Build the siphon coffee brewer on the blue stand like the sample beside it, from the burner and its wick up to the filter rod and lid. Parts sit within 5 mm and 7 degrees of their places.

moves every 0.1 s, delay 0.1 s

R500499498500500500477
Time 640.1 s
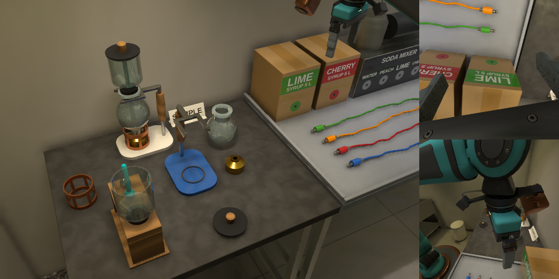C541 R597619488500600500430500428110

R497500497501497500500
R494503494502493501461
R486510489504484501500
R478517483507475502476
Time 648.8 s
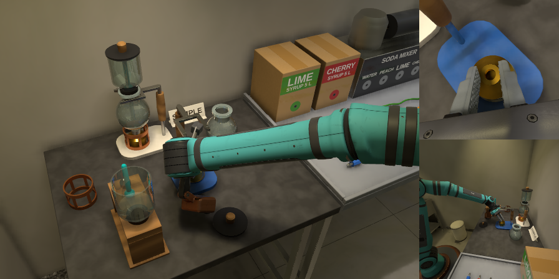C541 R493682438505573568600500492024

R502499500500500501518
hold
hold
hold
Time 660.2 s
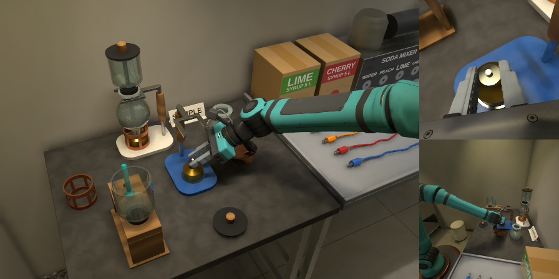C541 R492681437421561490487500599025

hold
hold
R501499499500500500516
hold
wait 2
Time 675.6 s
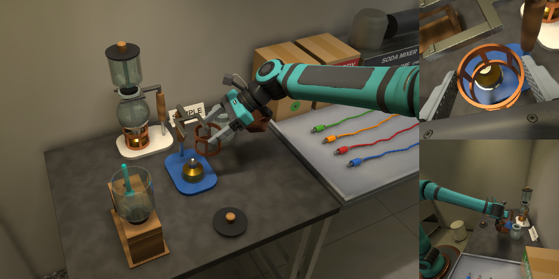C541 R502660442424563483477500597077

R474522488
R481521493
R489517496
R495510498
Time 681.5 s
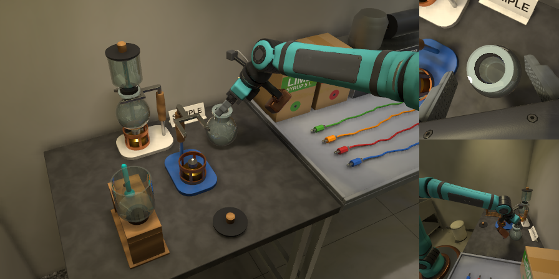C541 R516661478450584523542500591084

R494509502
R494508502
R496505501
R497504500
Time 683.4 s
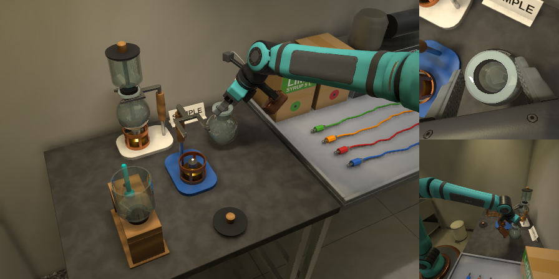C541 R513660476450584523541500591063

R508468444500495500500
R508473439500494500500
R507477437500494500500
R506481436499494500500
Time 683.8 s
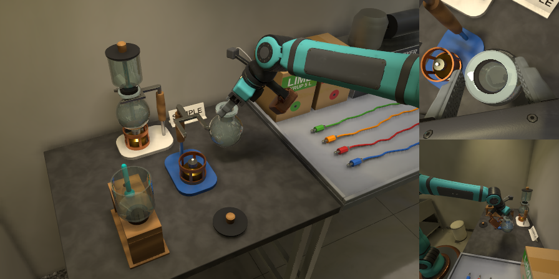C541 R516649459449584521537499593063

R503483436499493500500
R498485435500493500500
R489486438500493501500
R479489443500493500500
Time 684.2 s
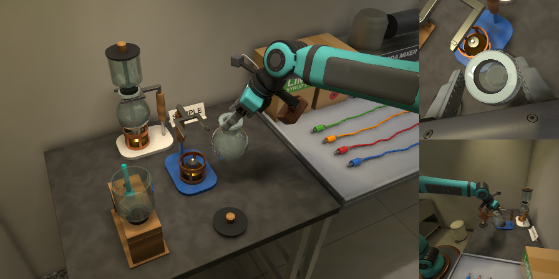C541 R517644437448584517530500595063

R469493456499493500500
R462497471500493500500
R462500489500494501500
R466500504500496501500
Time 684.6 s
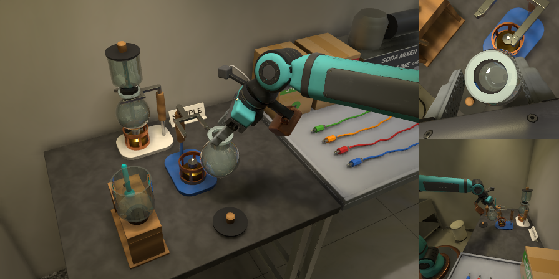C541 R508641421447584512522500597063

R475500512
R484499514
R492499511
R496498508
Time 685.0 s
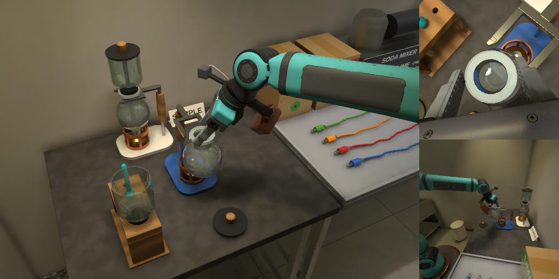C541 R498642423446584510519500598063

hold
R500499502
hold
hold
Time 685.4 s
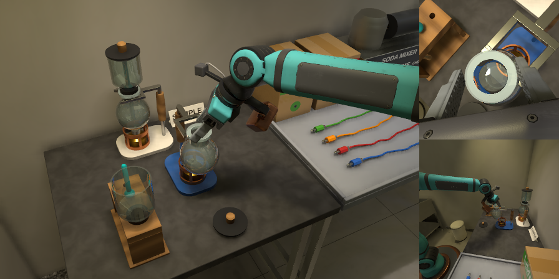C541 R497642425446584511519500598063

hold
R500498502
R499499504
R497499509
R495499513
R493498517
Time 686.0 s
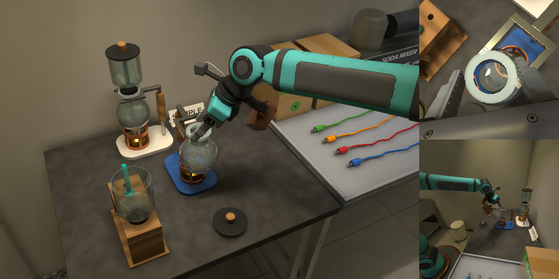C541 R496642427446584510519500598063

R492499518
R493500518
R493500517
R495500514
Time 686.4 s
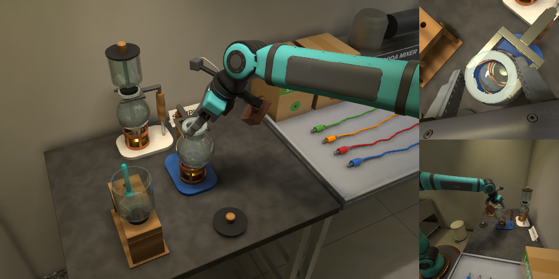C541 R493642433446584510519500598063

R496502511
R498503506
R499502503
hold
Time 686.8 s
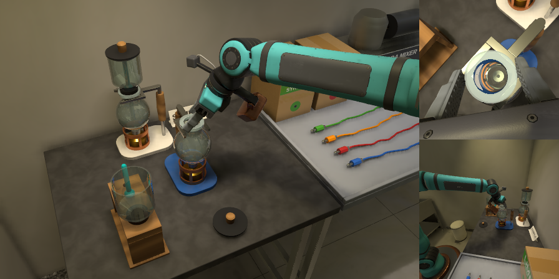C541 R491643437446584510519500598063

hold
hold
R501499499500500500521
hold
hold
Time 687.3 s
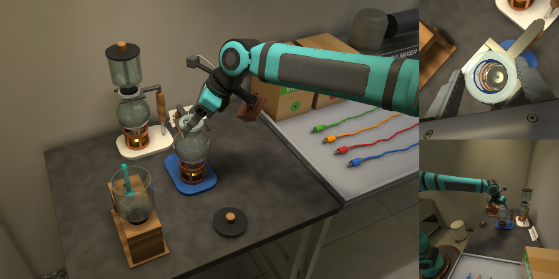C541 R491644437446584510519500598069

hold
R503496499
R506491498
R508484495500499500500
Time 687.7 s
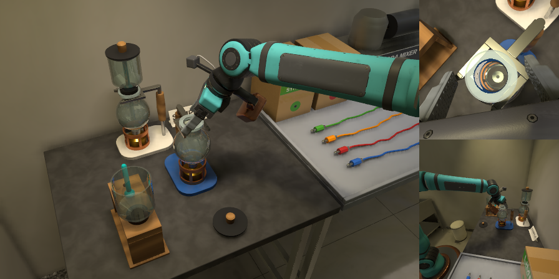C541 R492644437446584510519500598084

R509479489
R503478479500498500500
R494481465500498500500
R484485453500497500522
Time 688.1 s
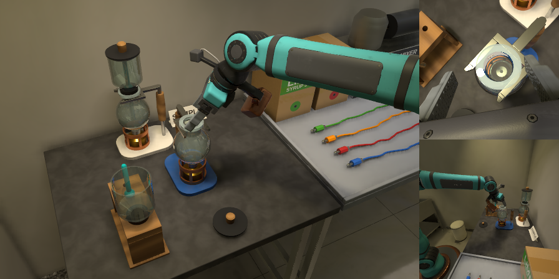C541 R494637433446584510518500598084

R479488444500496499500
R476489440500495500500
R475490439500495500500
R474491439500495500500
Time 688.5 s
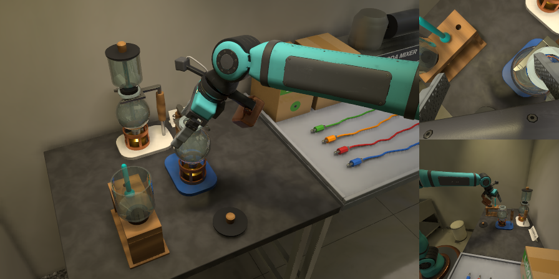C541 R486633414446584508513500599106

R474491439500495500500
R474491440499495500500
R475493443499495500500
R476498451499496500500
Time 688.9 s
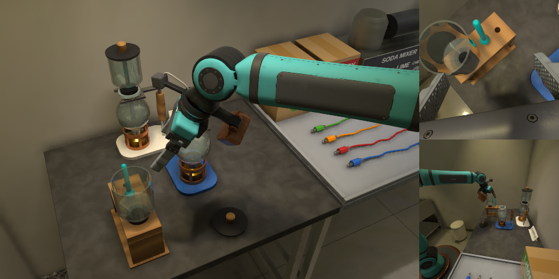C541 R477631394446584505508500600106

R477504462500497500500
R481509475500498500500
R486510486
R492508494
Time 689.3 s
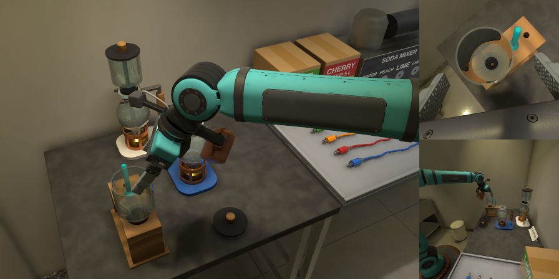C541 R469633381447584503505499600106

R496505498
R499503500
hold
hold
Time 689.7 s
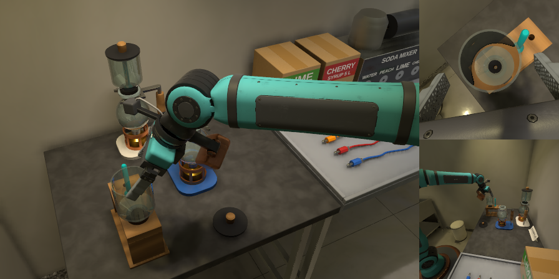C541 R467635380446584503504500600106

hold
R501498500
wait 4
R498504501
R495510501
R491516501
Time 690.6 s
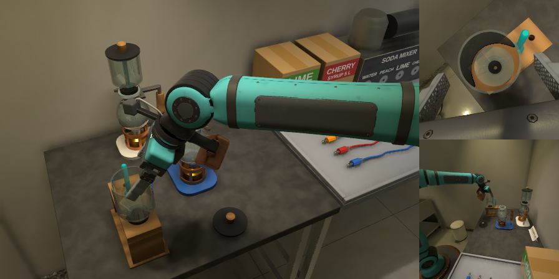C541 R467636380446584503504500600106

R489519501
R491516501
R493512500
R496507500
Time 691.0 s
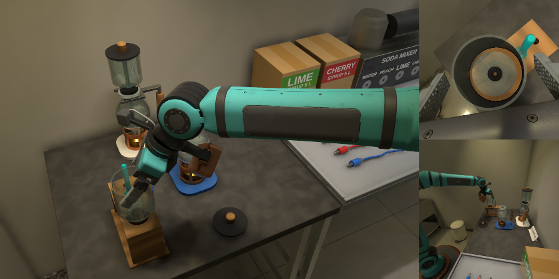C541 R463642381446584503504500600106

R498504500
hold
hold
R501499500500500500472
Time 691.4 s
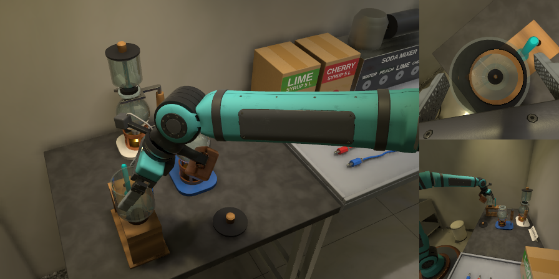C541 R462644381446584503504500600106

hold
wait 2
R502498500
R502492500
R502484500500500500490
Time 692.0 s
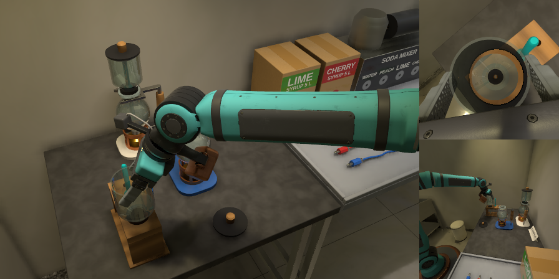C541 R462644381446584503504500600085

R501472500
R501463500
R501451500
R502443500
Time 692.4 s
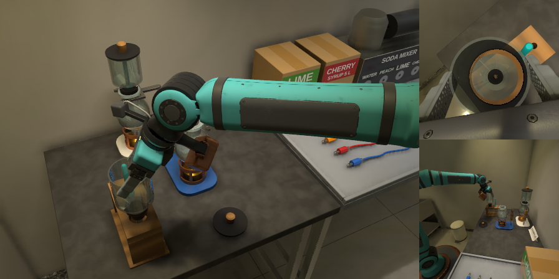C541 R462635381447585503504500600085

R504437503
R506437508
R512439519500502501500
R518443531500504501500
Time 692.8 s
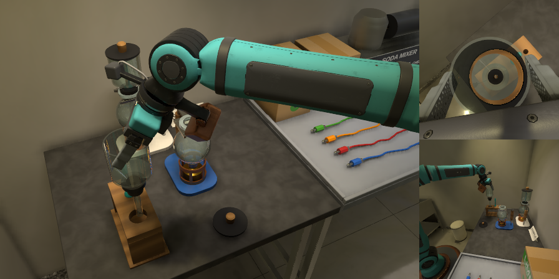C541 R463615382447585503504500600085

R524449541500506501500
R527455548500507501500
R529459551500507501500
R530461552500507501500
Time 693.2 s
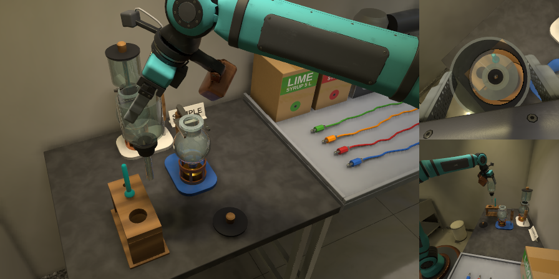C541 R470598396447584506511500599085

R531462553500507500500
R530464554500507500500
R530468556501507500500
R530473557501508501500
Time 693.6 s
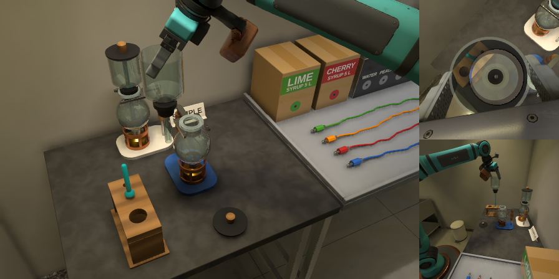C541 R480586414448585510519500598085

R530486555501507501500
R527499550500507501500
R520514538500505500500
R513522524
